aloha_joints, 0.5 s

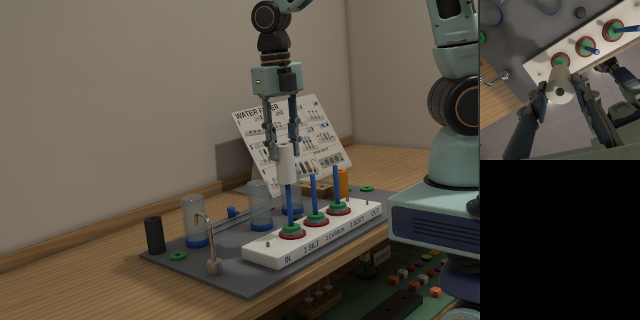R joints -45 4 -27 120 2 57 33, 376 120 1108, 0 0 -100, -27 -96 0, 40. Torso joints 418. Base. Camera -394 953 1353, 72 -66 -22, -69 -72 -11
[-0.788, 0.064, -0.469, 2.091, 0.034, 0.995, 0.574, 0.29, 0.418, 0.000, 0.000, 0.000]

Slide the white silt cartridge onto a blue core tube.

[-0.783, 0.080, -0.467, 2.109, 0.043, 0.962, 0.565, 0.24, 0.418, 0.000, 0.000, 0.000]
